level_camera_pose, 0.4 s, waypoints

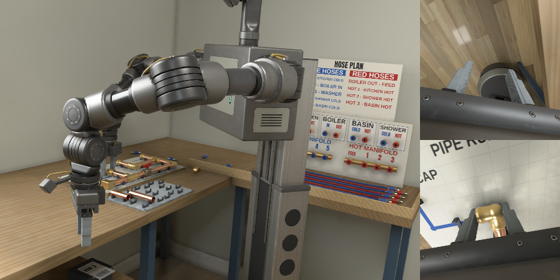R -383 526 1742, 0 100 0, 52 0 85, 41. L -266 450 967, 0 100 0, -40 0 92, 60. Base. Camera 542, 1 20 98, 100 -7 0
R404632685500600500552500585041 L434613492500600500460500592060 B500500500

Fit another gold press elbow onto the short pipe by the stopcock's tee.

R407632684500600500553500585031 B500500501
